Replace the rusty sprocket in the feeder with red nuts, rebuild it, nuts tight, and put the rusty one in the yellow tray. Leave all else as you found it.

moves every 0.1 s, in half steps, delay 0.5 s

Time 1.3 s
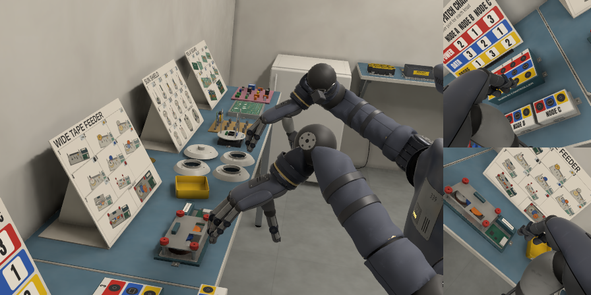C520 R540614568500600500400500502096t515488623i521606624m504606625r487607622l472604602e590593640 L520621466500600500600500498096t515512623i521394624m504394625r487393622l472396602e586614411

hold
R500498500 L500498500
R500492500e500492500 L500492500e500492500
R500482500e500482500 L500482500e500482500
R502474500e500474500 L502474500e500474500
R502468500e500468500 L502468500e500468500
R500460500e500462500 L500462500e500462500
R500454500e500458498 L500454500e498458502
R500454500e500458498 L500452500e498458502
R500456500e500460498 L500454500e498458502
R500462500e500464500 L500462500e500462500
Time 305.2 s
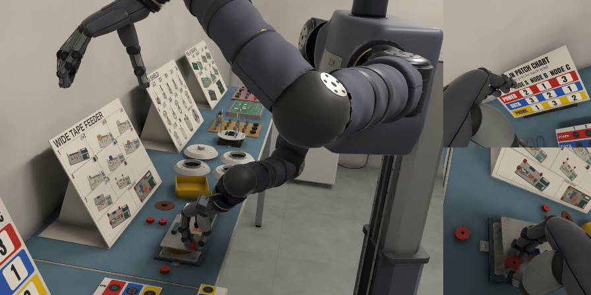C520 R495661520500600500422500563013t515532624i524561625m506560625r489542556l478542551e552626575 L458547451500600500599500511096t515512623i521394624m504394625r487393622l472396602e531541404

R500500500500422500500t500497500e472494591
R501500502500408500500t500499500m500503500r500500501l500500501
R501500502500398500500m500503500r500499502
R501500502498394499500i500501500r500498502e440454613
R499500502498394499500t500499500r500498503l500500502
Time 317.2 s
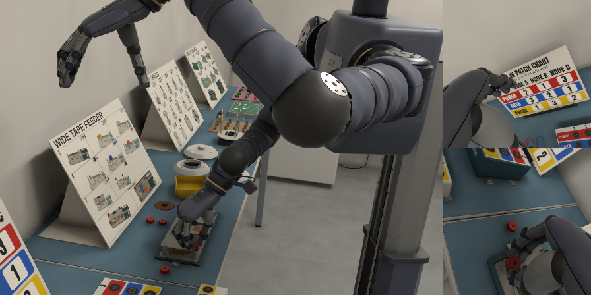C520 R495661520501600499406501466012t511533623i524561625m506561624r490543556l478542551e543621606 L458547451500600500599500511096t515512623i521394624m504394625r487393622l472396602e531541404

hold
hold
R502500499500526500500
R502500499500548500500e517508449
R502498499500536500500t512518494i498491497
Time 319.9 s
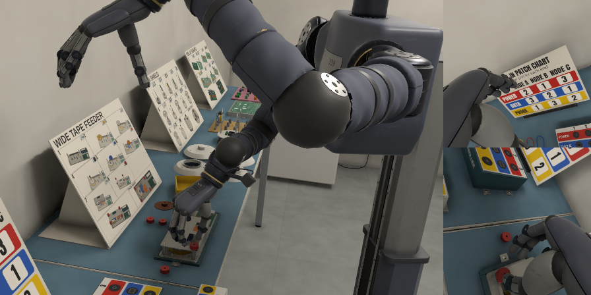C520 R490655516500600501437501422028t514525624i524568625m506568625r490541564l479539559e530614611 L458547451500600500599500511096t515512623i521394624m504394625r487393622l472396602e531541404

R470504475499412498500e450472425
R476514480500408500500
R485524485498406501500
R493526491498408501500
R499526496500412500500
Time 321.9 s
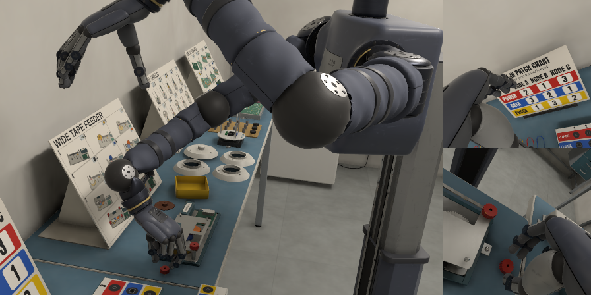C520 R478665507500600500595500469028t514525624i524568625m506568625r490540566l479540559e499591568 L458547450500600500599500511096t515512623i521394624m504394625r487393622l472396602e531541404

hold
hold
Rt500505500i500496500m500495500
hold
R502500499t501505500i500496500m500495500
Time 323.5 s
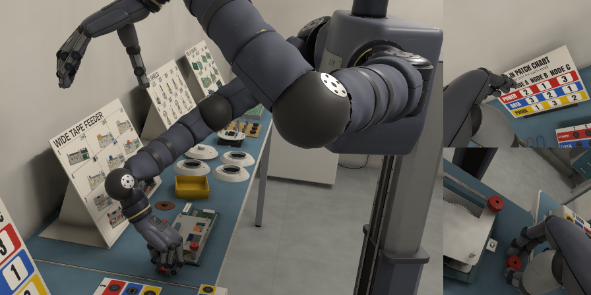C520 R478669507500600500595500470013t516533624i524561625m507561625r490540563l479540557e500592565 L458547450500600500599500511096t515512623i521394624m504394625r487393622l472396602e531541404

R497452547500418500500
R497478561502422499500r500501498l500501498
R497496561502434499500
R499500546502452499500
R499500525502472499500r499501499
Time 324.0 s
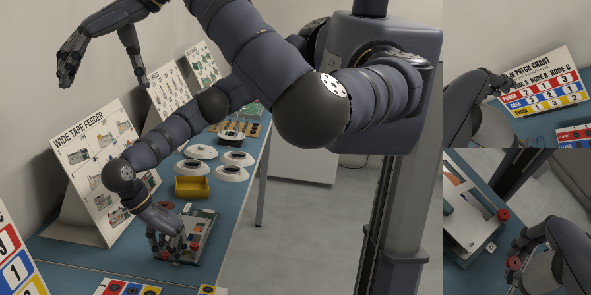C520 R478655510499600499596501529013t515533624i524561625m506561625r490541558l479541553e496584561 L458547450500600500599500511096t515512623i521394624m504394625r487393622l472396602e531541404

R498500509
hold
R500500500500500500500
hold
R499502502
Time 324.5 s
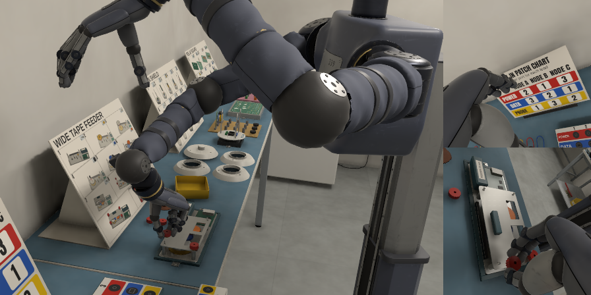C520 R477654522500600500573500569013t515533624i524561625m506561625r490541557l478541552e493582568 L458547451500600500599500511096t515512623i521394624m504394625r487393622l472396602e530541404

R495504505
R495506505
R495508504
R496512501
R500516500
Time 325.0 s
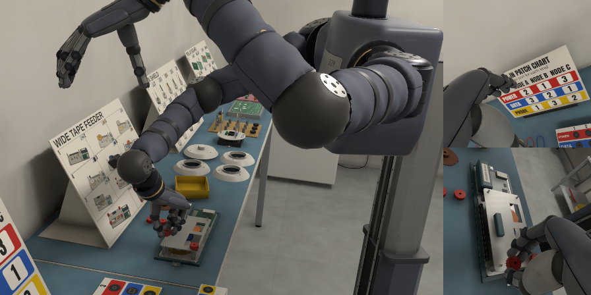C520 R477654523500600500572500569013t515533624i524561625m506561625r490542556l478542551e493582568 L458547451500600500599500511096t515512623i521394624m504394625r487393622l472396602e530541404

R502520499
R500522500
R500516500
hold
hold
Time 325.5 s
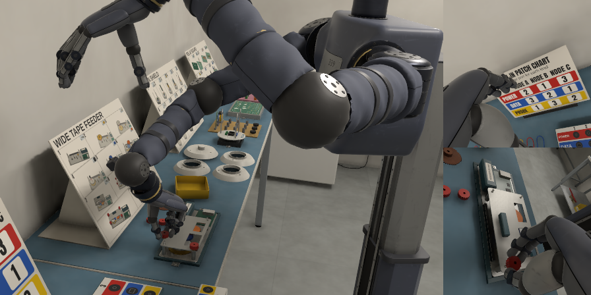C520 R476657523500600500572500569013t515533624i524561625m506561625r490542556l478542551e494583567 L458547450500600500599500511096t515512623i521394624m504394625r487393622l472396602e530541404

hold
R500500500500504500500
R500500500500512500500
R501502502500526500500e498498509
R501502502498550501500
R501500502498574501500
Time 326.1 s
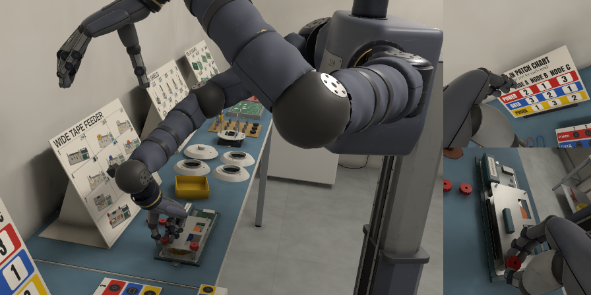C520 R476660523500600500572500569013t515533624i524561624m506561625r490542556l478542551e495584566 L458547451500600500599500511096t515512623i521394624m504394625r487393622l472396602e530541404

R502500501500592500500
R501502502500602500500
R501502502498608501500e507522591
R501500502498610501500
R501500502500610500500
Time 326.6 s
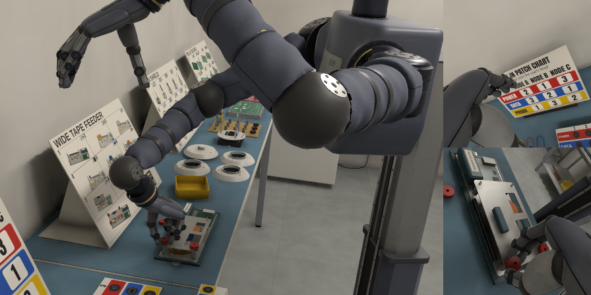C520 R476660523499600500596501529013t515532624i524560624m506561625r490542556l478542551e495585571 L458547450500600500599500511096t515512623i521394624m504394625r487393622l472396602e531541404

R501502502500610500500
R501502502498608501500
R501500502498606501500
R501500502498598501500
R502500501501590502500
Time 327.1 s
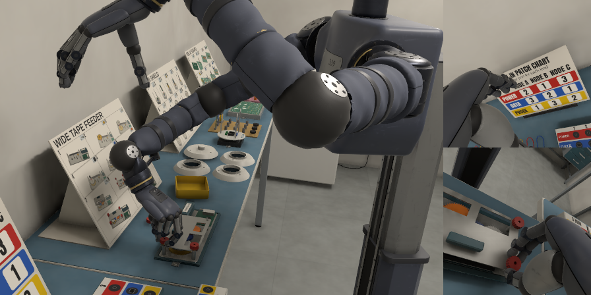C520 R476660524500600501581501441013t515533624i524560624m506561625r490542556l478542551e499592595 L458547451500600500599500511096t515512623i521394624m504394625r487393622l472396602e531541404

R502502499501586502500e545526533
R502502499501584502500
R504500499501584502500
R502500499501592502500
R502500499501602502500
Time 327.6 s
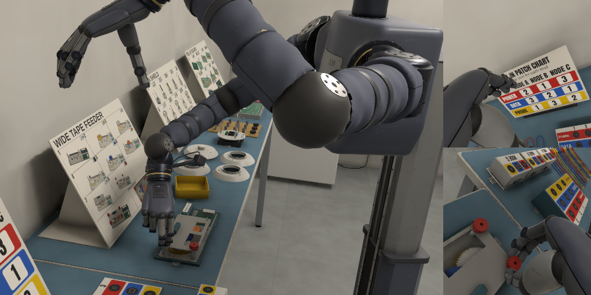C520 R476660524501600501498501400013t515533624i524560624m506561625r490542556l478542551e511597616 L458547450500600500599500511096t515512623i521394624m504394625r487393622l472396602e531541404

R501500498501608502500
R501500498501610502500
R500500500502612501500
R500500500502612499500e540536378
R499500498502610499500
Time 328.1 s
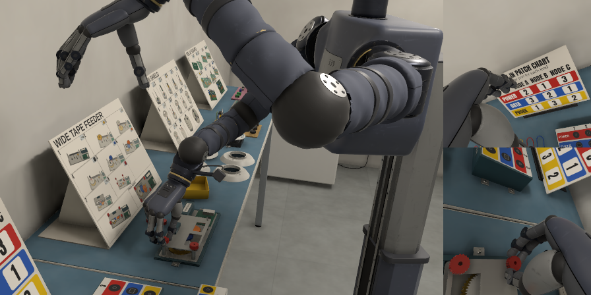C520 R476660524501600500423500436013t515533624i524560624m506561625r490542556l478541551e527612613 L457547451500600500599500511096t515512623i521394624m504394625r487393622l472396602e530541404

R502500499502606499500e510502381
R502498499502572499500
R502500499502528501500
hold
R502498499502500499500
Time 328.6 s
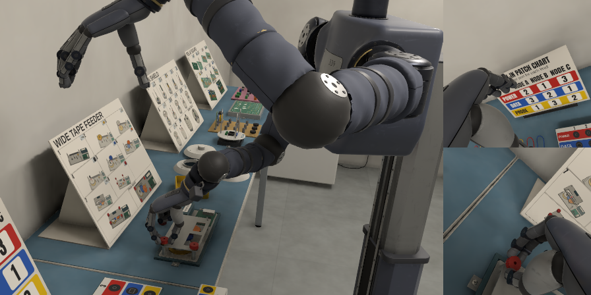C520 R476660524500600499406501535013t515533624i524560624m506561625r490542556l478541551e542624584 L458547450500600500599500511096t515512623i521394624m504394625r487393622l472396602e530541404

hold
hold
R500500500500498500500t501516495i499494498m500492497r500501499
R501500502498494501500t500507498i499497499m500496498e493500512
R501498502498478501500t500499500i500501500m500501500r500499500
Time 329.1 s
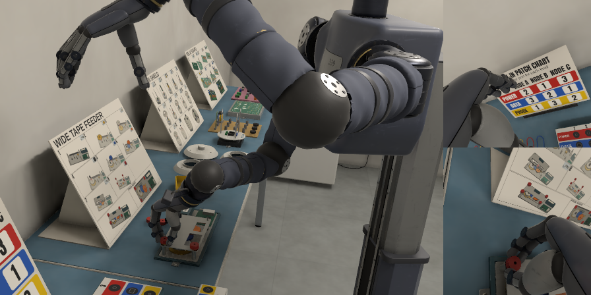C520 R477660523500600500422500563013t515533624i524561624m506561625r490542556l478541551e542623574 L458547451500600500599500511096t515512623i521394624m504394625r487393622l472396602e531541404

R500500500500458500500t500498500i500502500m500502500r500499500
R500500500500436500500t500497500i500503500m500503500
R501500502499416498500t500497500i500503500m500503500
R501500502499404498500i500502500e473480610
R501498502498396501500t500498500m500502500r500500502l500499501
